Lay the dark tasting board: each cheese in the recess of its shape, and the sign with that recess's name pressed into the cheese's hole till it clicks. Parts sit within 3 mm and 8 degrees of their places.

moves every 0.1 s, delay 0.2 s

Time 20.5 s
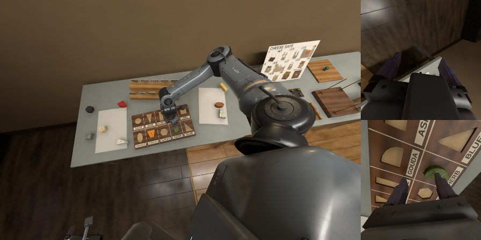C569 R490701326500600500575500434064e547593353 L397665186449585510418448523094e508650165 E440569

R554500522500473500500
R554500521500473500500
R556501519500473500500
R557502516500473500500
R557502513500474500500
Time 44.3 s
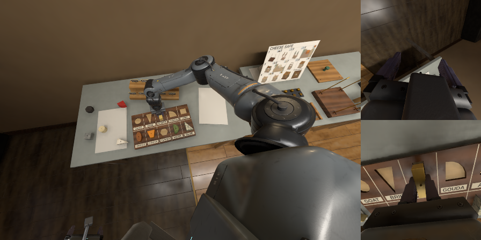C569 R462706340500600500597500523023e525600345 L397665186449585510418448523094e508650164 E440569

R500504501501500501500
R500507501502500501500
R500510500
R499510500
R500506500
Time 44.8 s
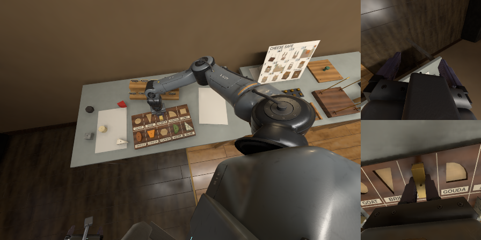C569 R462709340500600501597500523023e525601344 L397665186449585510418448523094e508650165 E440569

hold
hold
R500500500
hold
hold
hold
R500500500500500500513
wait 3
R500499500
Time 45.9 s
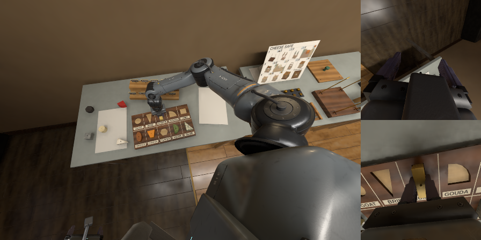C569 R462710340500600501597500523029e525602344 L397665186449585510418448523094e508650165 E440569

R502488500
R505474501501500501500
R514462505505503505500
R524456507510506509500
R532454509513508513500
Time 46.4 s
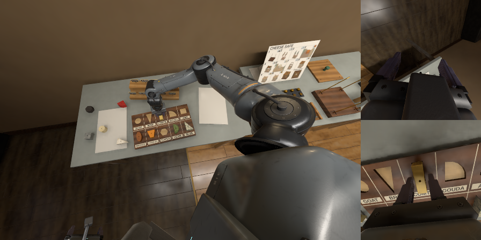C569 R463702340498600503597502523036e532597349 L396665186449585510418448523094e508650165 E440569

R535453510514509515500
R537454511514509516500
R537454510513508516500
R532461508510507513500
R524470506506505509500
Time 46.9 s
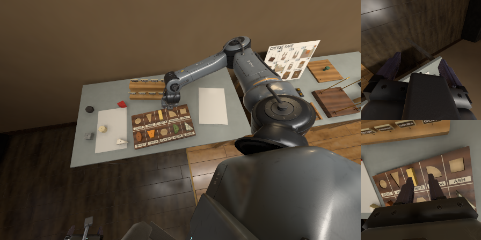C569 R482676346474592530597524510036e566584355 L396665186449585510418448523094e508650165 E440569

R514482504503502505500
hold
R501499500
hold
hold
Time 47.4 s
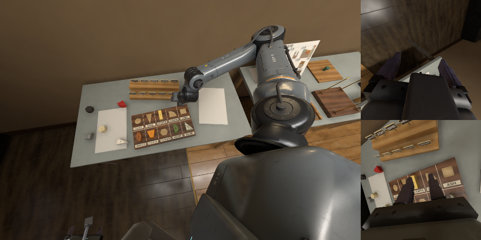C569 R491665348466586539594534507036e578578354 L397665186449585510418448523094e508650165 E440569

L500500500
L498498500499502501500
L497495500497504502500
L495491500495506503500
L493488499493509504500
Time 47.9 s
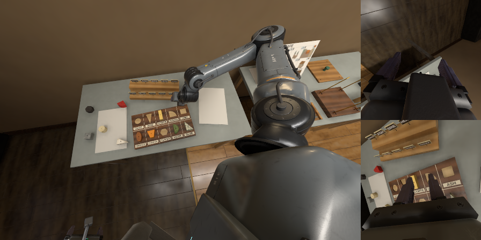C569 R491665348466586539594534507036e578578354 L396665185448585510418448524094e508650165 E440569

L491484500491511505500
L490481501489513506500
L489479500487515506500
L489476501485517507500
L489474502483519508500e479497476
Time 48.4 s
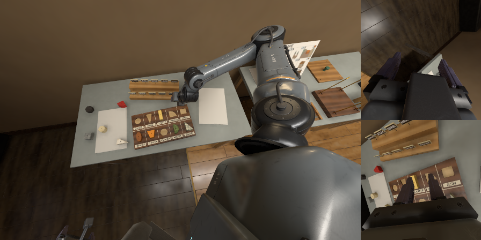C569 R491665348466586539594534507036e578578354 L392657186443582507429446546094e502650157 E440569

L490472502480520509500e476495472
L490470502478521509500e474493473
L491470502476522509500e473490473
L492469503474523509500e472488472
R500501500 L493468503471523509500
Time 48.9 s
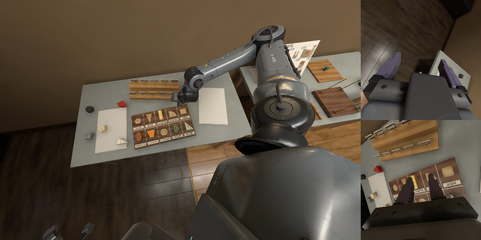C569 R491665348466586539594534507036e578578354 L386640187431573502466465587094e486647141 E440569

L494468505470523510500
L495470510470524511500e468478471
L494474519472524511500e465474472
L492480533477526511500e461471477
L492493552486528510500e459468483
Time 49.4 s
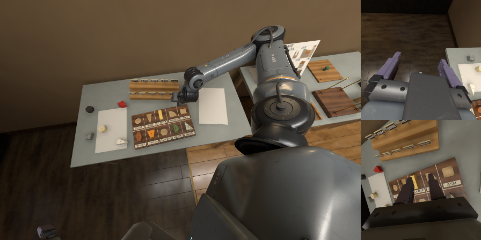C569 R491665348466586539594534507036e578578354 L382623191418557499512518598094e467635124 E440569

L496511566497529505500e460469490
L502528567506527496500e465472496
L510542559510523488500e470474499
L516551546511519481500e474474499
L519556529509514476500e477473498
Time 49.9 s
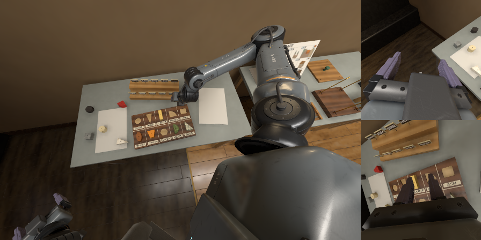C569 R491665348466586539594534507036e578578354 L381627221421551535555532578094e446618119 E440569

L521557511505510473500e479470496
L521555492500506472500e481469494
L519551475496502473500e485469493
L516545462493499476500e490470491
L513537453490497480500e493471490
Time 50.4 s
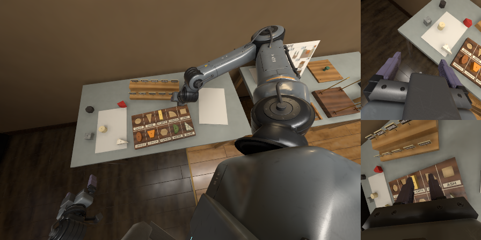C569 R491665348466586539594534507036e578578354 L390655229455573552575499566094e436605117 E440569

L510530445487496484500e495472490
L508524441486495488500e498472489
L508519440486495490500e502477488
L509515441487495491500e504480489
L509511444488494492500e505481489
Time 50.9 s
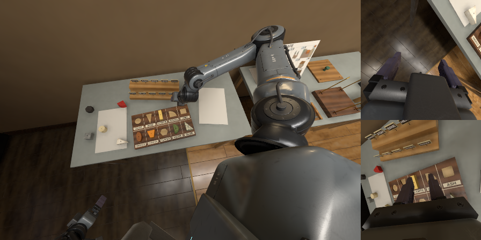C569 R491665348466586539594534507036e578578354 L397675198483594530566488574094e434587110 E440569

L508507448489494494500e506482489
L509506453490495494500e506487491
L510504458492495494500e506490493
L510503464493495495500e506490493
L509502471494495496500e505492494
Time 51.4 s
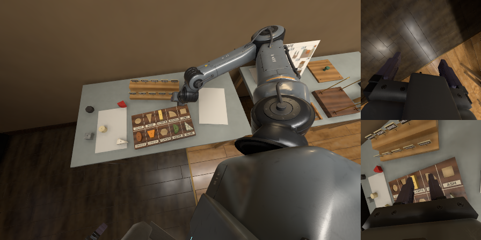C569 R491665348466586539594534507036e578578354 L402680169494599509557496582094e437578104 E440569

L508501478496496497500
L506501484497498498500
L504501490498499498500
hold
hold
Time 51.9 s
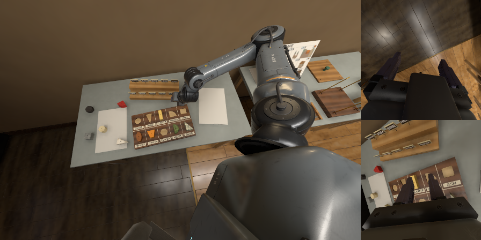C569 R491665348466586539594534507036e578578354 L406681156500600500551500586094e440575101 E440569

hold
B502499494
B506497480
B510494463
B514491449
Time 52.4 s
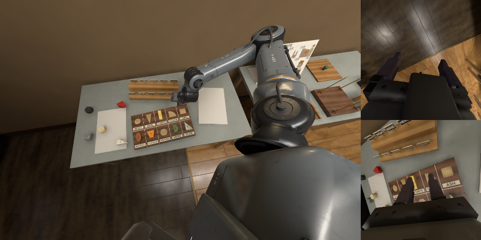C569 R491665348466586539594534507036e577578354 L407681155500600500550500586094e441575100 E440569

L500500501 B517489440
B518488436
B517489437
B515490444
B513492455
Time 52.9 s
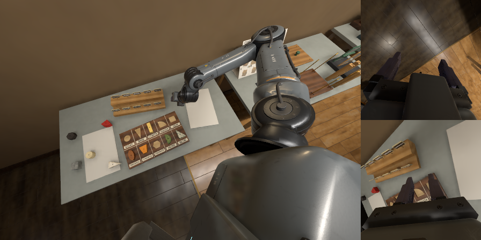C569 R491665348466586539594534507036e575578354 L406681155500600500551500586094e443575098 E440569

B509495470
B504498486
B502500490
B506499479
B512497462
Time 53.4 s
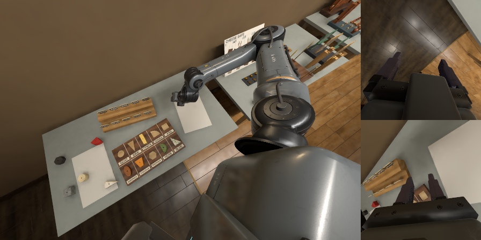C569 R491665348466586539594534507036e578578354 L406681155500600500550500586094e440575101 E440569

B517496447
B520496438
B521496435
B520496438
B518496446
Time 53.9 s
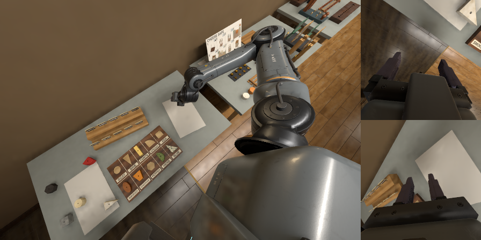C569 R491665348466586539594534507036e578578354 L406681155500600500551500586094e440575101 E440569

B514497458
B508498473
B503499488
B503500489
B508502476
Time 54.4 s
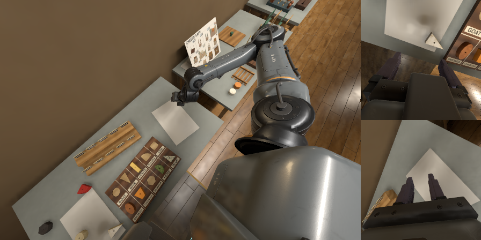C569 R491665348466586539594534508036e578578354 L406681155500600500551500586094e440575101 E440569

B514503458
B518503444
B521502437
B521502436
B520502439
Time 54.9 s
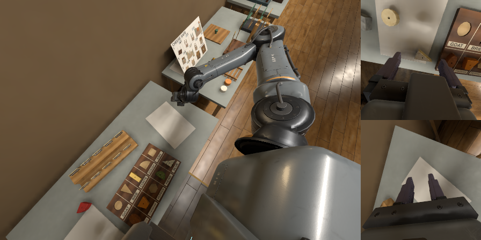C569 R491665348466586539594534507036e578578354 L406681155500600500551500586094e440575101 E440569

B517502447
B513502460
B507502477
hold
hold
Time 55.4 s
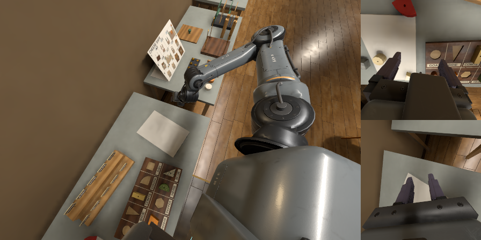C569 R491665348466585539594534508036e578578354 L406681156500600500551500586094e441575100 E440569

hold
hold
hold
hold
E504500
